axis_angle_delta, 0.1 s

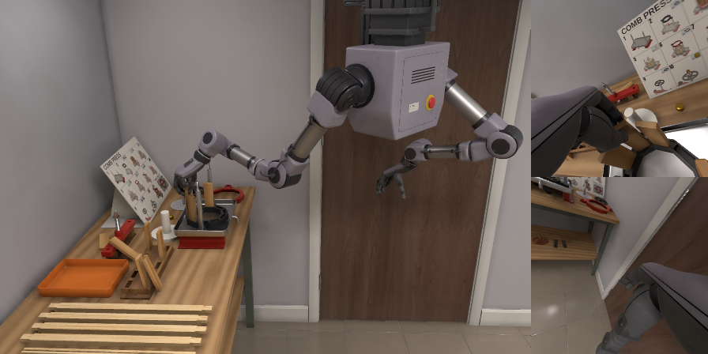R 161 -269 90, -9 14 -99, 100 2 -9, 96, tips 15 -12 123, 26 105 124, 5 106 125, -16 106 122, -40 102 103. L 598 417 177, 5 2 -100, -43 -90 -4, 5, tips 15 -38 124, 21 -58 125, 5 -58 125, -12 -43 56, -28 -40 51. Base. Camera -770 1191 815, 71 -61 -36, -66 -75 -3

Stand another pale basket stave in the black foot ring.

right position: 0.0 0.0 0.0; thumb: 0.0 0.0 0.0; ring: 0.0 0.0 0.0
left position: 0.0 0.0 -0.5; gripper: 0.0; thumb: 0.4 -3.0 -1.4; index: -0.1 1.8 -0.8; middle: 0.0 1.2 -0.6; ring: 0.0 0.0 0.0; little: 0.0 0.0 0.0
